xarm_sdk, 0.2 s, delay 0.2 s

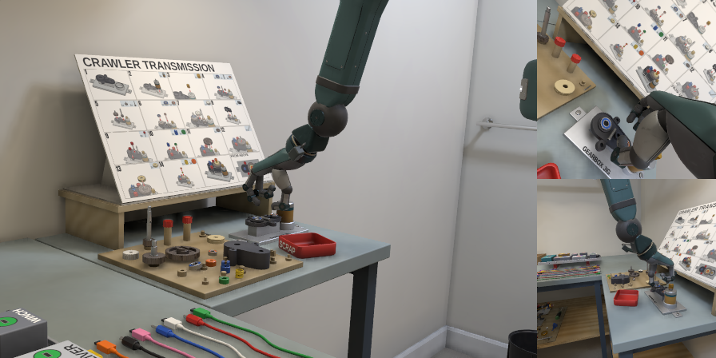R 625 -133 56, 6 -4 -100, 97 -22 7, 17, tips 17 25 106, 17 69 108, 6 44 74. Base. Camera 125 1036 336, 39 -91 -17, -92 -40 5
arm.set_servo_cartesian([624.7, -133.2, 56.2, 176.2, 1.5, 77.1])
arm.set_gripper_position(148)
arm.move_thumb(16.9, 24.8, 106.2)
arm.move_index(17.0, 69.5, 108.2)
arm.move_middle(6.5, 43.6, 74.4)
base.move(0.0, 0.0, 0.0)

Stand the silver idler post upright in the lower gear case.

arm.set_servo_cartesian([623.3, -130.7, 55.3, 176.4, -0.3, 75.2])
arm.set_gripper_position(149)
arm.move_thumb(16.8, 24.8, 106.1)
arm.move_index(17.0, 69.6, 108.2)
arm.move_middle(6.5, 44.0, 74.2)
base.move(0.2, 0.0, 0.0)
